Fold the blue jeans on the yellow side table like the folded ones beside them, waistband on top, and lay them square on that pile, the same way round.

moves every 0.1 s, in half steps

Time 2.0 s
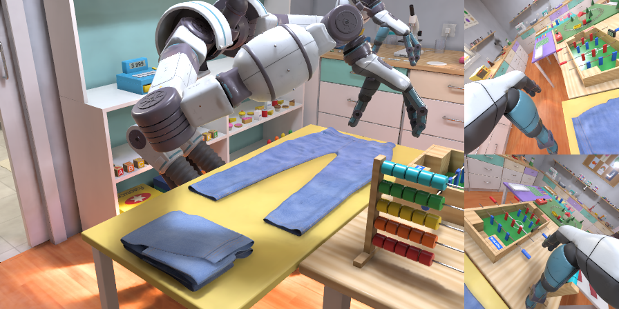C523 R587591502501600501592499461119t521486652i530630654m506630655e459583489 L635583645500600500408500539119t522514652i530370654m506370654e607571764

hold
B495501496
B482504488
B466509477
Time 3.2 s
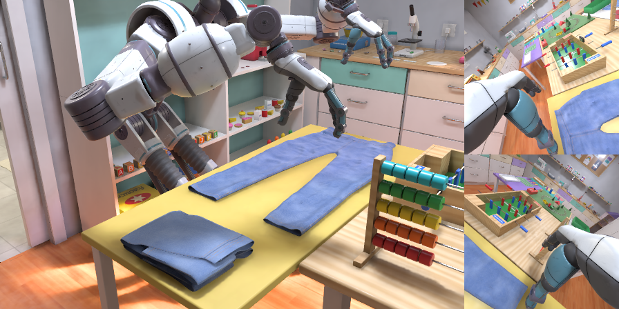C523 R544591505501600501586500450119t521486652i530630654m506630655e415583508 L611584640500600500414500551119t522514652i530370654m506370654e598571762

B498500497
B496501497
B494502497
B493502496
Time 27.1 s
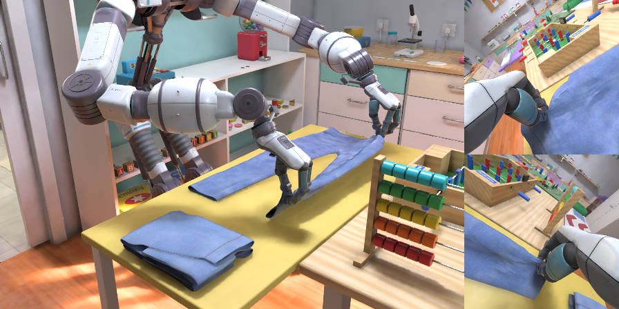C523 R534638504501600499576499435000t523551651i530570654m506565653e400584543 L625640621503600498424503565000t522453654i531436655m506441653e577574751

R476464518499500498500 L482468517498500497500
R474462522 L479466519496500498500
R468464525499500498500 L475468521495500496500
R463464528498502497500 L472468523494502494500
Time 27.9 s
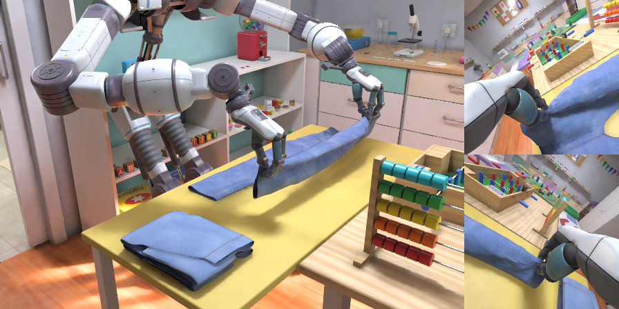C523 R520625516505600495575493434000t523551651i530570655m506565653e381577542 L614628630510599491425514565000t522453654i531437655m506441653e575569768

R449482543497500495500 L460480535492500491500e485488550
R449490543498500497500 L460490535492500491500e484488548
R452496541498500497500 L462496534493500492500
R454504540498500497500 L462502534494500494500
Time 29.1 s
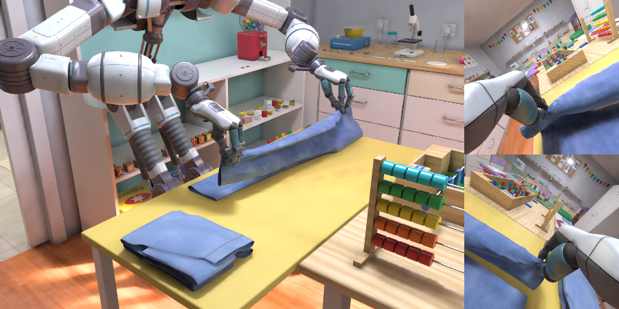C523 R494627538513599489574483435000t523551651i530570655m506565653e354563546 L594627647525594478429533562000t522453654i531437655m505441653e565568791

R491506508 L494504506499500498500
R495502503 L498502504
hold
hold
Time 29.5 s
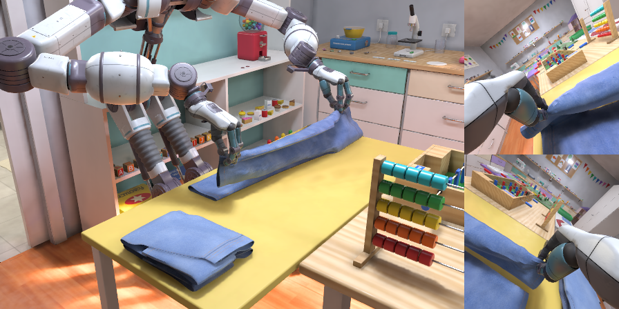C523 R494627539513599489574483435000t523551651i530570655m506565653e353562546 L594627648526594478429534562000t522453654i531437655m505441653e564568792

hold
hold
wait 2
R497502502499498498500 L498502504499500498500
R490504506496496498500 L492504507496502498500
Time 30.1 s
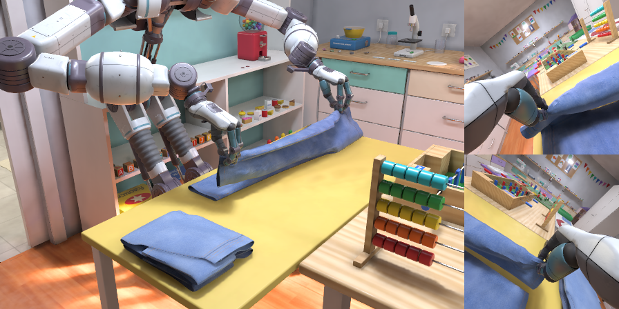C523 R493628539513598489574483435000t523551651i530570655m506565653e352562546 L593627648526594478429534562000t522453654i531437655m505441653e564568793

R482508513495494496500 L487508514495504496500
R481508520496494493500e474490511 L482508517495504496500e491488521
R493506525497492495500e475526521 L486508515495504496500
R501506522498492497500e480566537 L491506508
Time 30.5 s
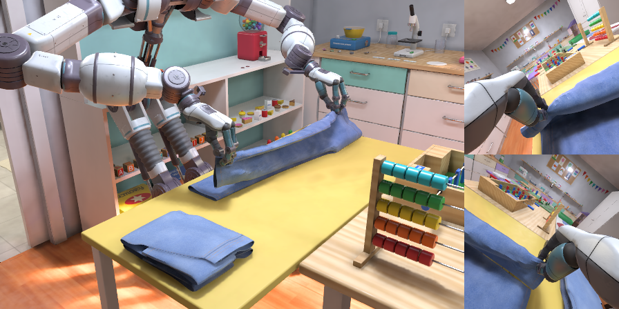C523 R491629542517598487577478439000t523551651i530570655m506565653e348562549 L591629651528592474432539562000t522453654i531437655m505441653e562566796

R498506513498496497500e475582549 L492508507499502498500
R483506498e466582561 L494504506499502498500
R476506495e467568558 L493504508498502497500
R481506499496500498500e476550546 L493504508498502497500
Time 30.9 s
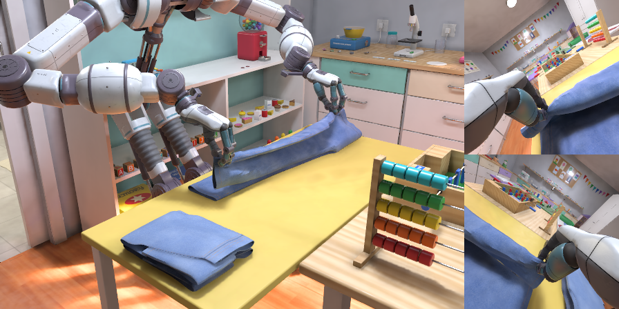C523 R489630543519597486577477441000t523551651i530570655m506565653e342577560 L589630652529591472434541563000t522453654i531437655m505441653e561566798

R490504506i499479492e483538535 L492506507497502499500
R491506505498498497500e484536537 L494506506497502499500
R489508509498496497500e480550553 L493506508498504497500
R478516517494492494500t502525489e468580592 L484514516494506494500
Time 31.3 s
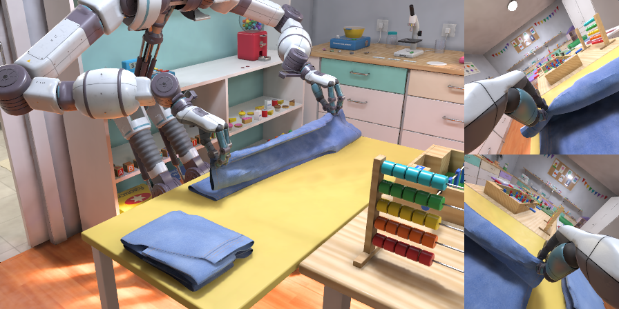C523 R487631545522596485578473443000t523551651i532569655m506565653e338586569 L588631653530590470435543563000t522453654i531437655m505441653e560565800

R467520526492490491500e456588620 L476520526491508492500
R460526530490488487500i497480491e450572628 L471528530489510488500
R461528529489486485500e450546617 L472530528489512488500
R463534528489490485500e455536614 L475534524490510490500
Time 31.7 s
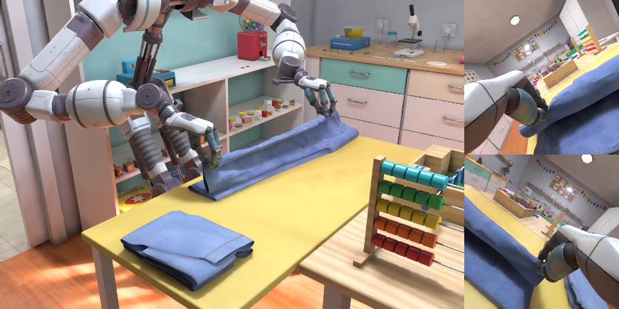C523 R481635549530594482579465450000t523551651i530570655m506565653e328600593 L583635658534586462442551564000t522453654i531437655m505441653e555565806

R467536526491492484500e463530607 L478534522491510492500
R470536524491494484500e468522597 L480536521492508493500
R471534521492494486500e474512582 L481534520492508493500
R474530519493494488500e478506566 L484532516492508493500
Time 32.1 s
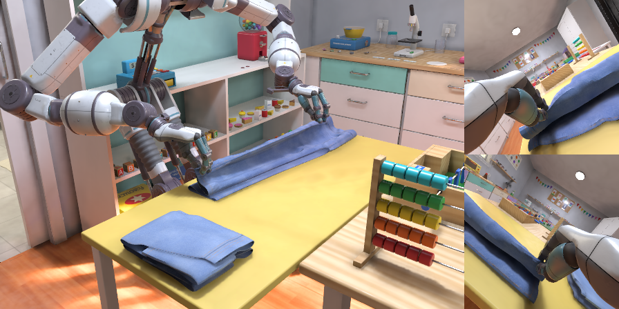C523 R474643555542588477577452458000t522551651i529570655m506565653e321605613 L578643662536581453450559564000t522453654i531437655m505441653e551567810

R479530516493494488500e481500550 L487532514494506494500
R485528513496496489500 L492528509495504496500
R490522510497496490500 L497520506495504496500
R494518506497498495500 L499516505496504498500
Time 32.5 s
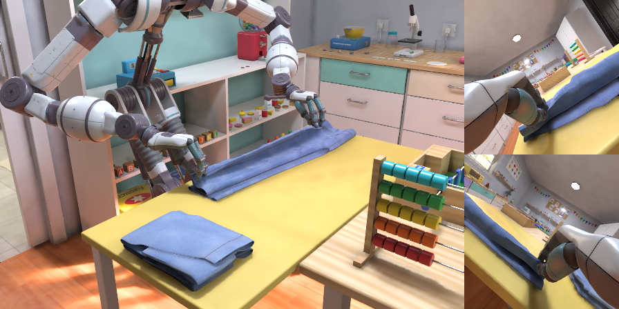C523 R470648558550583475574444463000t522551651i529570655m506565653e318605622 L576648665537578449455563563000t522453654i531437655m505441653e548569811

R496512505498498497500 L499512503
hold
L500502500
hold
hold
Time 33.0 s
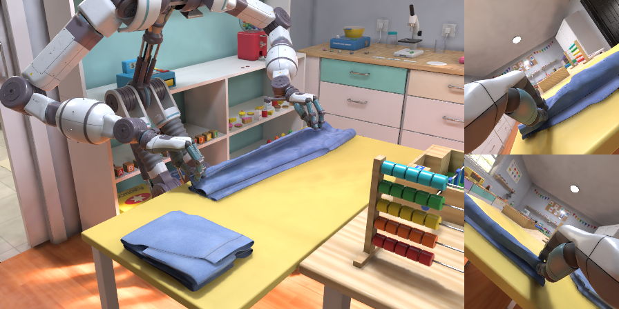C523 R469649559551582475574443464000t522551651i529570655m506565653e317604623 L575650665537577448456564563000t522453654i531437655m505441653e548570812

hold
hold
hold
R505496497 L503494498
R510490494501500502500 L507490496
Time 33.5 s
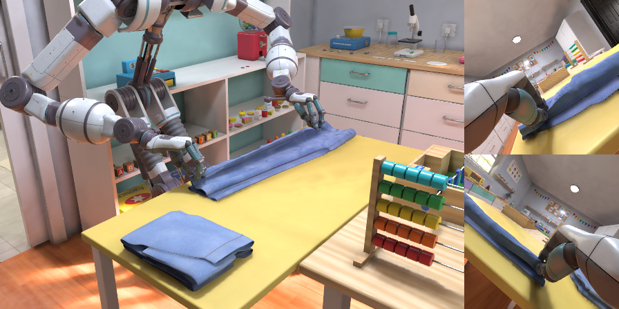C523 R470649558551582475574443464000t522551651i529570655m506565653e317604623 L576649665537577448456564563000t522453654i531437655m505441653e548570811

R516480488502502503500 L511480491504498502500
R522474483503502505500 L517474486506496503500
R528466477504502507500 L523466480507494505500
R532464472505502509500 L528464477507494505500
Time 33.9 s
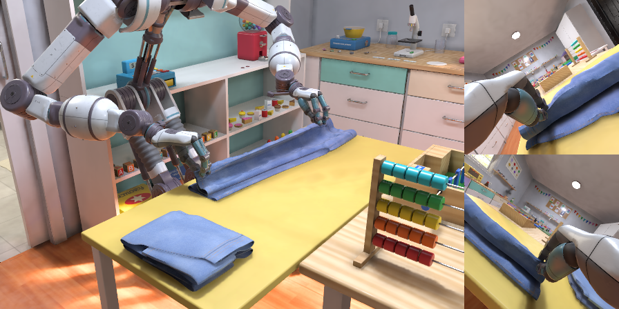C523 R474643554547585476576447461000t522551651i529570655m506565653e320606617 L579644661536580452452560564000t522453654i531437655m505441653e550568810

R537460467506502510500 L532460472507494505500
R542460464506504510500 L533458469508494507500
R547458461506504510500 L537458467509494508500
R549460460506504510500e557512428 L540462465509492508500
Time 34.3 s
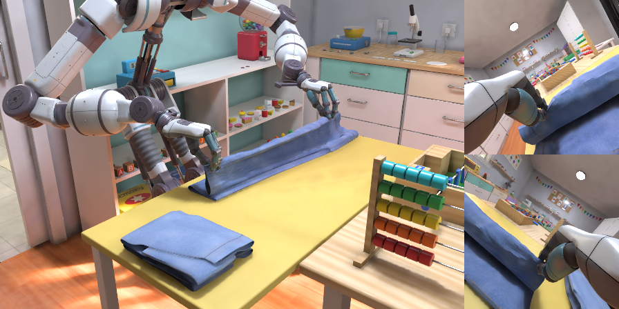C523 R483635547540589478578455458000t522551651i529570655m506565653e329607603 L586636655533585459446553565000t522453654i531437655m505441653e555567806

R549462460507504512500 L542466464508492507500
R547468461507506512500 L540470465508494507500e532494463
R543470463504506511500 L535472468508494507500
R539476468505504509500 L531476473507494505500
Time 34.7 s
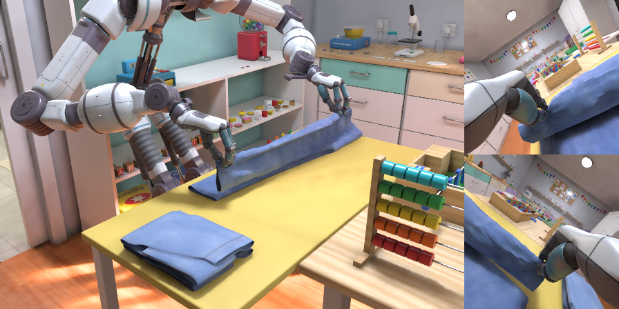C523 R492630540532593481580463453000t522551651i529570655m506565653e341609589 L594630648531589466440546566000t522453654i531437655m505441653e561566799

R528482477504502507500 L520484479505496504500
R517488486 L514488488504498502500
R504496495 L503496498
R494504506499500498500 L497500506499500498500
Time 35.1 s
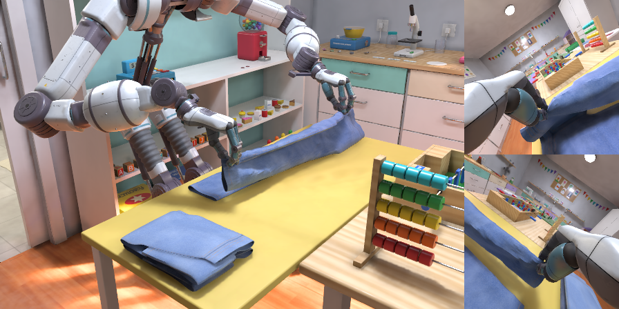C523 R495628537529594482581466452000t522551651i529570655m506565653e347608582 L596629646530590468439544566000t522453654i531437655m505441653e563566795

R483510514498498497500 L486510515495502496500
R474514519497498495500 L480514521494504494500
R469518522495498491500e459504549 L475518524494504494500
R465524527495496491500e453504559 L471522526493504492500
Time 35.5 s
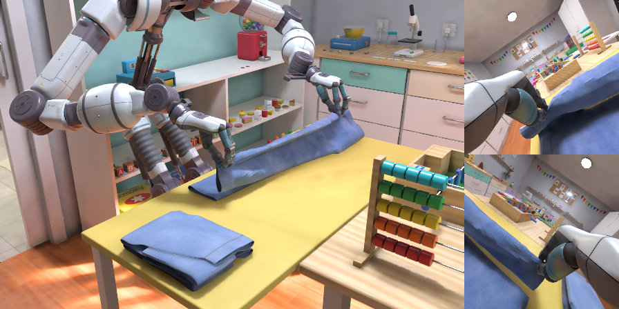C523 R490631542534592480580461454000t522551651i529570655m506565653e341609589 L592631650532587464442549565000t522453654i531437655m505441653e560566799

R461528529495496491500e450500561 L470528529492506493500
R461532529494496490500 L470532529492506493500
R463536528494496490500 L474534527491506492500
R465536527494496490500 L475534524491508492500
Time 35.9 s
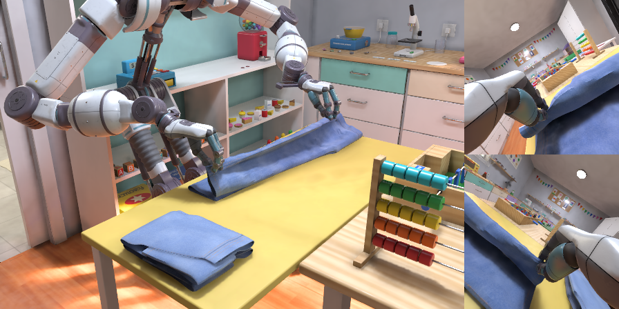C523 R482638548541588478578453458000t522551651i529570655m506565653e331608601 L586638655535583457448556564000t522453654i531437655m505441653e555568805

R468536525494496490500 L476538523492508493500
R472538523495496491500 L480538521493506495500
R475536521495498491500 L483536519494504494500
R479534516495498491500 L486534515495506496500
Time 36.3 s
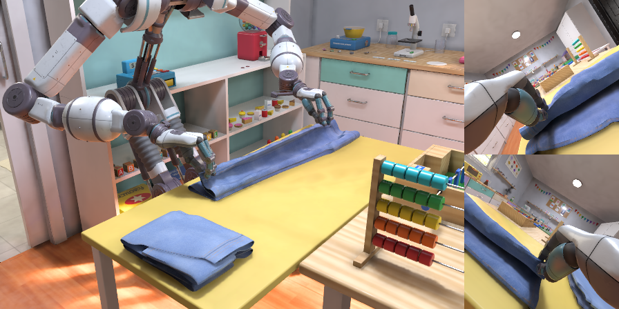C523 R477645552548584476575446462000t522551651i529570655m506565653e324608613 L582645659537579451453561564000t522453654i531437655m505441653e550570809

R483530514496498493500 L488530511495506496500e490510503
R485526511497498495500 L493526508495504496500e494510501
R491518508500498496500 L496520505496502498500
R495512503 L498514504
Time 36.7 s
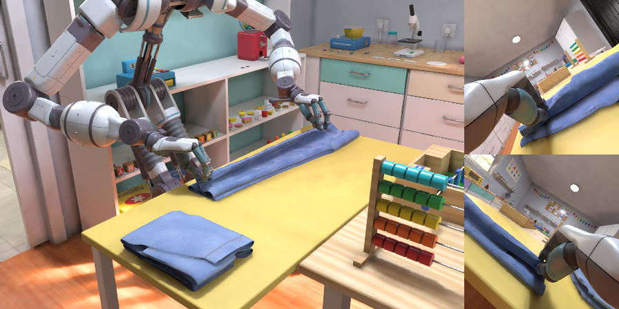C523 R475649554551582475574443464000t522551651i529570655m506565653e322608618 L580650661537577448456564563000t522453654i531437655m505441653e549573809

hold
R498502501500500500500
R500500500 L500500500
hold
hold
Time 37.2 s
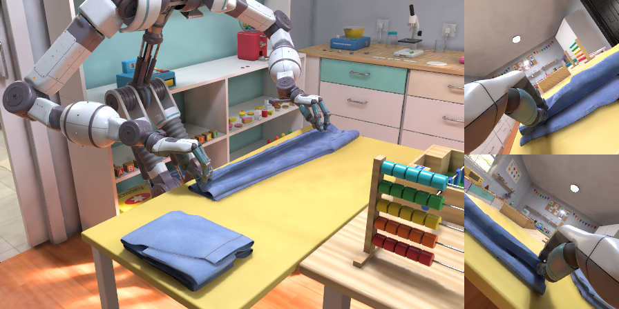C523 R475650554551582475574443464000t522551651i529570655m506565653e321608618 L580650661537577448456564563000t522453654i531437655m505441653e548573809

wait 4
Rt503524490 Lt503468487i497522490m501506497
R498498501t501513495i501488495m500500499 L501498502t502480492i498510495m501498499
Rt500495500i501502498m500511501 L499496503t501500498i499494499m500486501
R498498501t499484502i501511500m500515502 L498496501t500513500i499483500m500484501
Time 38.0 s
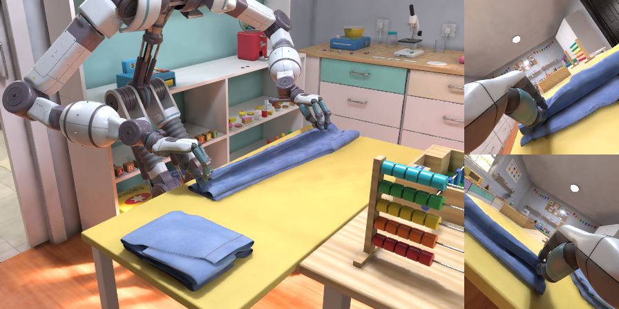C523 R474650555551582475574443464001t523549651i530571654m506571653e321607619 L580650661537577448456564563000t521451652i530432655m506432653e548573809

R498496501t499481502i500513500m500516502 L498496501t500517500i499482500m500484501
Rm500509501 Li499486500m500488501
R498498501t500495500i500504500m500503500 L498498501t500505500i500495499
R498498501 L498498501
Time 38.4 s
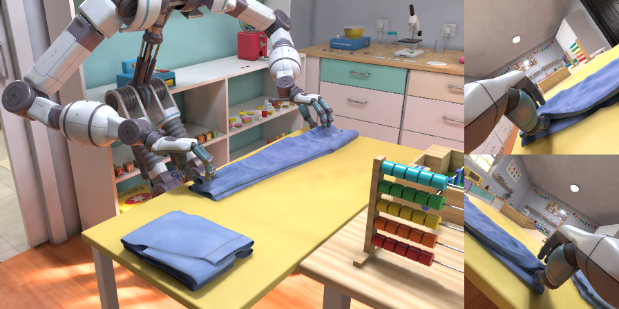C523 R474649555551582475574443464029t522533653i530583654m506583654e321607619 L580649661537577448456564563029t521467653i530417654m506418654e548572810

Ri500499500 L498496501i500501500
R500496500
R497498502 L497498502
R493498504501500502500 L492498507
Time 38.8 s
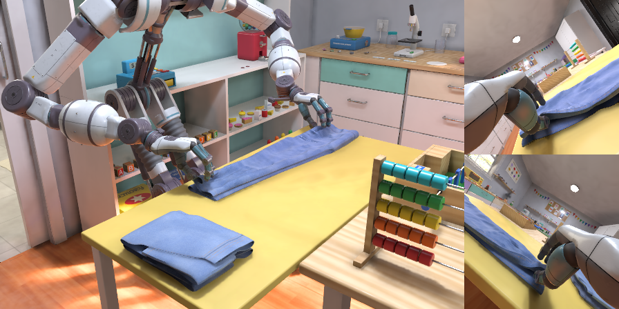C523 R473649555551582475574443464028t522533653i530582654m506583654e320607619 L579649662537577448456564563029t521467653i530418655m506417654e548572810

R486498508502500503500 L486498512
R481498511502500503500 L482500517501500502500
R476498514501500506500 L478500522
R472498516502500508500 L476498526504500502500
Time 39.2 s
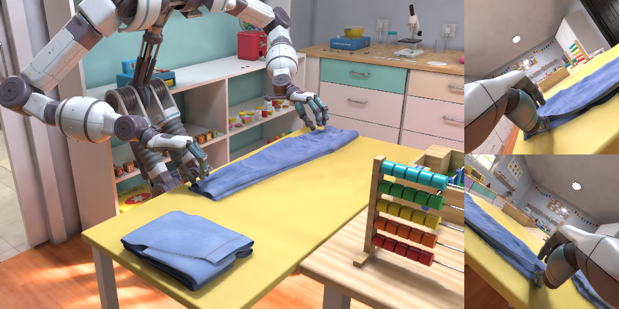C523 R469648557548584476576446463028t522533653i530582654m506582654e317604620 L575649666536578448455563563029t521467653i530418655m506417654e547569812

R471498517504500507500 L471498526504500502500
R471498517504500507500 L471498526504500502500
R471500517504500507500 L472500528504500502500
R471498517504500507500 L472500528504500502500
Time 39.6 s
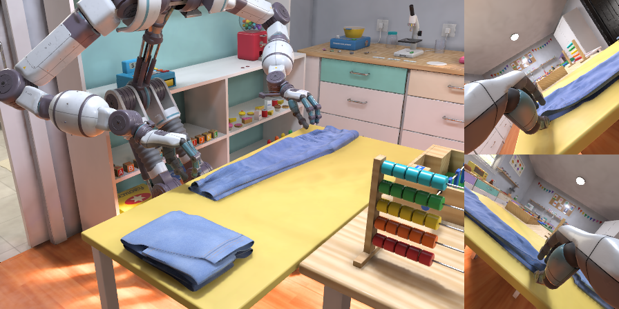C523 R463648561544587479578451461028t522533653i530582654m506582654e312598621 L569648672535580451454560565029t522467653i530418655m506417654e546565816

R473498513502500508500 L475500524
R479498512501500506500 L479498519503500501500
R484500509502500503500 L485500513
R490502506 L492500509501500502500
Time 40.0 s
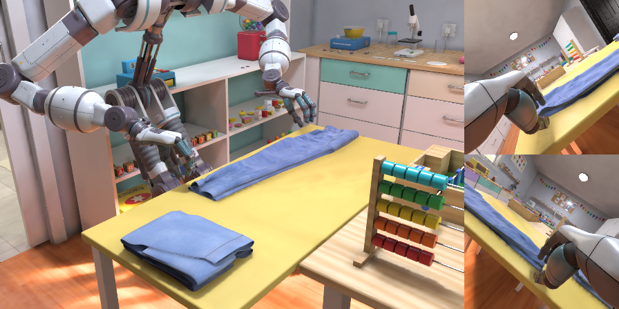C523 R458648564541589480580454461028t522533653i530582654m506582654e309593622 L565648675535581452454559566029t522467653i530418655m506417654e545561818

R494500501
hold
R500500500
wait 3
L498500501
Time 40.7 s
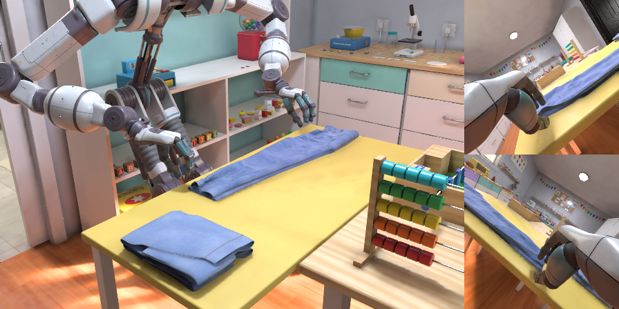C523 R458648564541589480580454461028t522533653i530582654m506582654e308593622 L565648676534581452453559566029t522467653i530418655m506417654e545561818

hold
hold
hold
R499498498501500502500 L499498498500502500500
R498494497t500499500i500501500m500501500 L498496497
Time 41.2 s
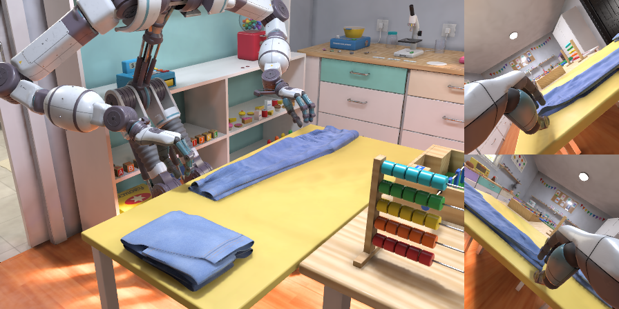C523 R458648564541589480580455461028t522533653i530582654m506582654e308593622 L565648676534581452454559566029t522467653i530418655m506417654e545560818

R496488493502502503500 L496492493503504501500
R494484490503504505500t500498500i500502500m500502500 L493488488504504502500t500501500i500499500m500499500
R492478486503506505500 L493482483504506502500
R489474481504506507500t500498500i500502500m500502500 L491480480504508502500t500502500i500498500m500498500
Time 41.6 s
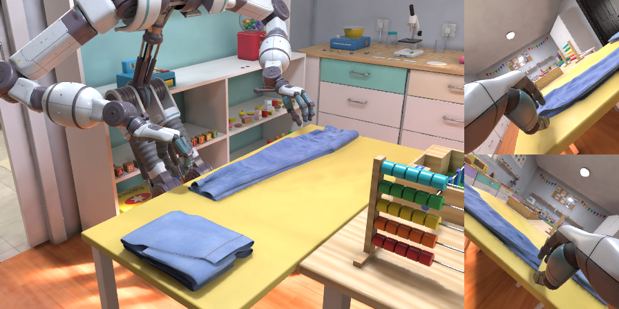C523 R457645562537591481580458458032t522532653i530584654m506584654e308591620 L563646674532582452455557569030t521467653i530417655m506417654e546559818

R487470477505506509500t500498500i500502500m500502500 L490474478505510501500m500499500
R488466475506506510500i500502500m500502500 L488472475505510501500t500502500i500498500m500498500
R486462471506508510500t500497500i500503500m500503500 L485468470506512503500e516488488
R483460466506510510500 L483466466506514503500t500502500i500498500
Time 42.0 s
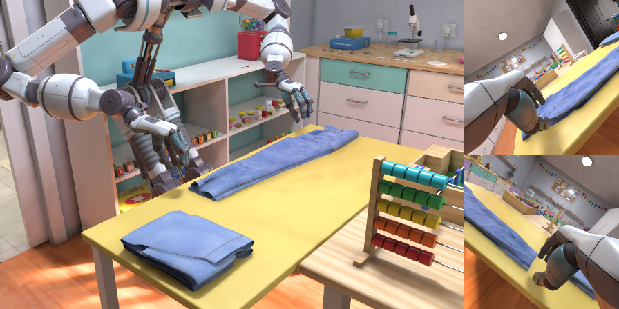C523 R453638557530594483581465452036t521530653i530586654m506587654e307586613 L560640668527585454460553574034t521469653i530415655m506415654e548558817

R480460465507510512500t500495500i500504500m500504500 L482464462506514503500t500502500i500498500m500498500
R478462462508510514500t500498500i500502500m500502500e499470459 L479464459507516505500
R478462457506510515500t500495500i500504500m500504500e501470458 L477464456507516505500t500502500i500498500m500497500
R477462456507510512500t500498500i500502500m500502500e503464457 L476466454510518506500m500499500
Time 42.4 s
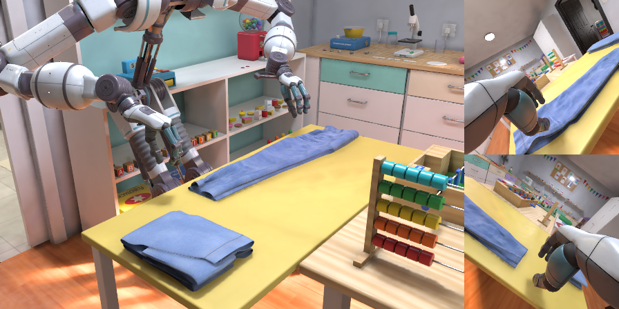C523 R448630549521597486580475445044t521526653i530590654m506590654e306579605 L556633660520588456467548581038t521471653i530413655m506412654e552557813

R476464454507512512500t500495500i500505500m500505500 L474472451510518506500t500503500i500497500m500497500
R475466452509512511500t500499500i500502500m500501500 L472476447510520506500t500502500i500498500m500499500
R473468449509512511500t500496500i500504500m500504500 L468484445509520504500t500503500i500497500m500497500
R470468448508510509500t500498500i500501500m500501500 L469488442510520501500i500499500m500499500
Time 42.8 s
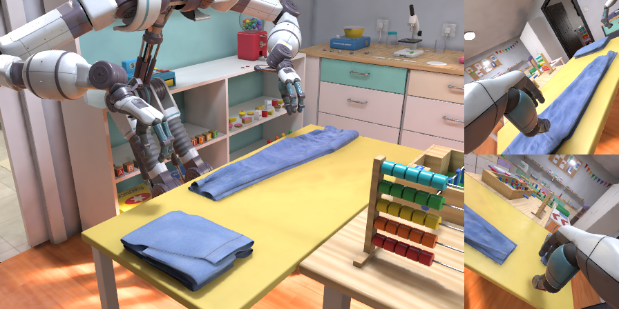C523 R443623539512599491577485437051t521522653i530594654m506594655e306571596 L549628649511591460478541588043t521473653i530410655m506410654e559560804

R470470448508510509500t500496500i500504500m500504500 L465494439510520501500t500503500i500498500m500497500e545514430
R472470447508512509500t500498500i500501500m500501500 L463494436510520501500m500499500
R472472447508512509500t500496500i500504500m500504500 L459494433512520500500t501503500i500497500m500497500
R472476447508510509500t500499500i500501500m500501500 L455494429512520500500t501501500i500499500m500499500
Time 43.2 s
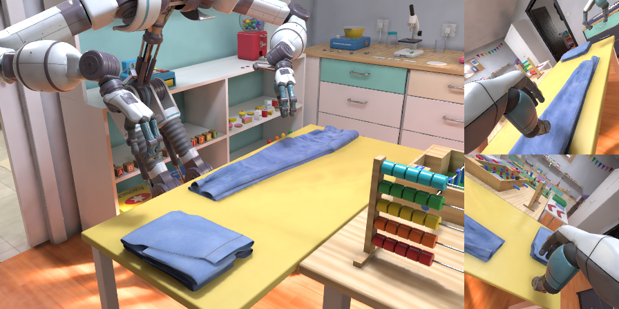C523 R436617529505600497572494431057t521519653i530597654m506597655e307566591 L541627636506594466491534594048t521476653i530408655m506408654e568563789

R473478449508510509500t500496500i500503500m500504500 L454496428511522498500t500502500i500498500m500497500e546510400
R474480451507510508500t500499500i500501500m500501500 L452496429511522498500m500499500e543504394
R473482453507508508500t500497500i500503500m500503500 L451496427512522500500t500503500i500497500m500498500e540500389
R475484457506508506500t501499500i500501500m500501500 L449496423512522500500t500502500i500499500e537498384
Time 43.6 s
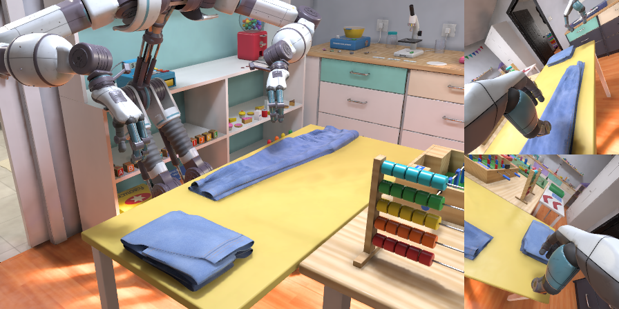C523 R430613518499600502567502426063t521516653i530600654m506600655e309562586 L531626621502596473506526596052t521478653i530406655m505405655e577565767

R479488459504508507500t501497500i500503500m500503500 L447496424512522500500t500503500i500497500m500497500e532494380
R480492465503506505500t500499500i500501500m500501500 L447496424512522500500t500501500i500499500m500499500e525490379
R485492470503504505500t500498500i500502500m500502500 L447496424511520498500t500503500i500497500m500498500e520486378
R486494476502504503500 L446496423511520498500t500501500i500499500
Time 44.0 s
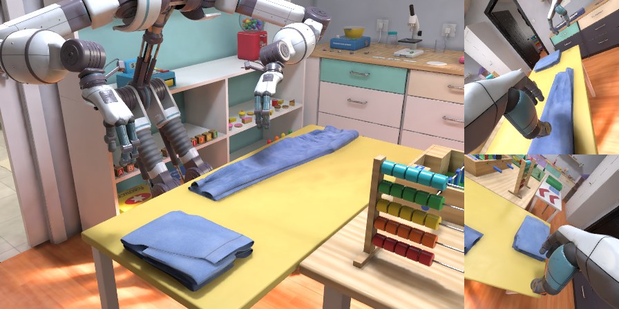C523 R426611512496600505564507424067t521514653i530602654m506602655e310559582 L521626608499598481520519596056t521480653i530404655m505403655e583563741

R491496484502504503500 L447498424512522500500t500503500i500497500m500497500
R494496490 L448498426510522501500t500501500i500499500m500499500
L449498428509520499500t500503500i500497500m500498500e496474385
L450498430509520499500t500501500i500499500
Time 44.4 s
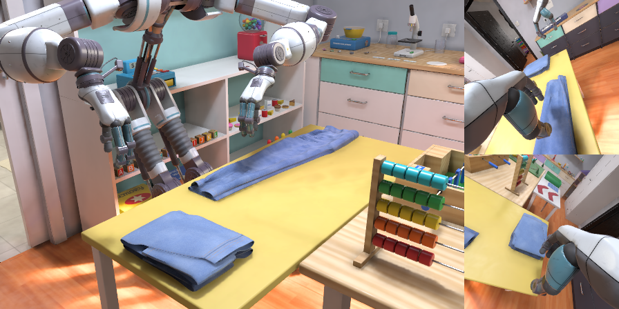C523 R425610508494600507562509422068t521514653i530602654m506603655e311558581 L508626591497599490536510593061t521483653i530401655m505401655e583559716

L453498430510518497500t500502500i500498500m500498500
L454504432510516497500
L454510436507514496500t500502500i500498500m500498500
L456516440507514496500i500499500e470492411
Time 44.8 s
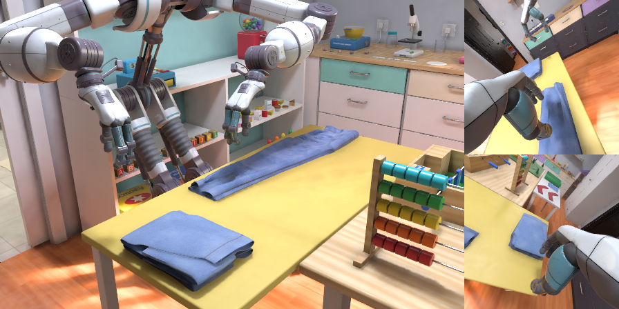C523 R424610509494600507562509422068t521514653i530602654m506603655e311558581 L498626577499600497548503588065t521484653i530399655m505399655e579555694

L457520442507512496500i500499500e466494413
L459522441504512495500t500501500i500499500e463498420
L462528446504512495500e462506427
L464526449504510495500t500501500i500499500m500499500e461506432
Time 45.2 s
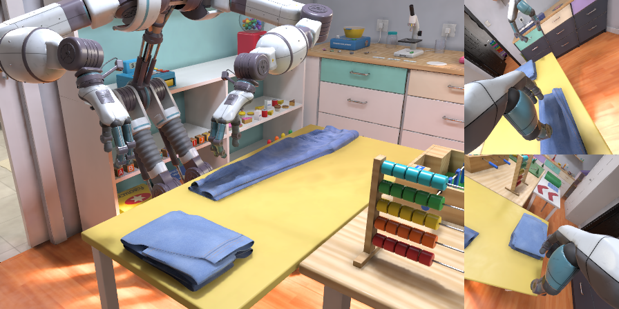C523 R425610509494600507562509422068t521514653i530602654m506603655e311558581 L489631565502600502556498583067t521486653i530398655m505398655e571555676

L467528455505510497500
L468524456505510497500
L471526461503508498500
L475522464502506496500t501501500i500499500
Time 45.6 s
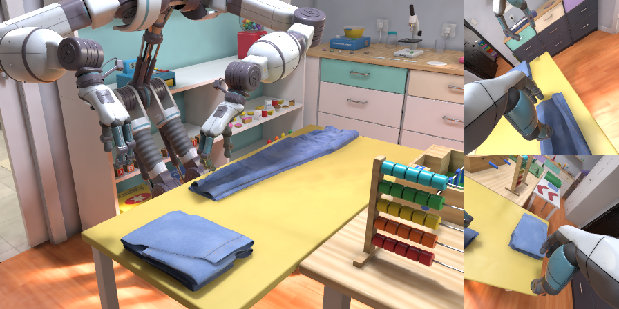C523 R424610509494600507562509422068t521514653i530602654m506603655e311558581 L483637556504600506561493579068t521486653i530398655m505398655e563557664

L479520468502506496500
L480516473503506498500
L483514478502504499500e477502472
L487510482501504497500
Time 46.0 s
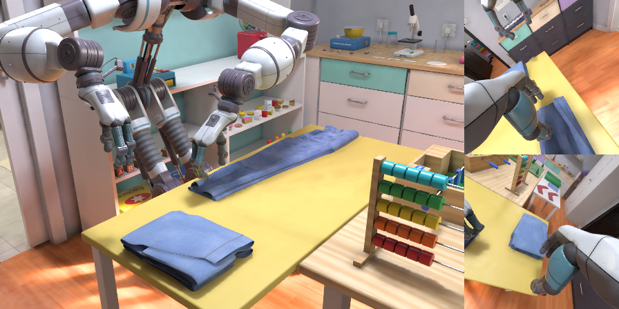C523 R424610509494600507562509422068t521514653i530602654m506603655e311558581 L478640550506600508564490576069t522487653i530397655m505398655e556559657

L493508488
L494506494
hold
hold
L500500500
